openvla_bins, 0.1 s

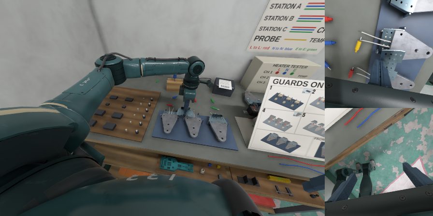R 434 225 259, 0 73 68, 87 33 -36, 110. L 121 -6 555, -1 75 67, -18 65 -74, 0. Base. Head 29 43. Camera 451, 0 -73 -68

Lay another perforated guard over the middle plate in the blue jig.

128 128 128 128 128 128 255 137 131 129 128 128 128 0 128 128 128 128 128
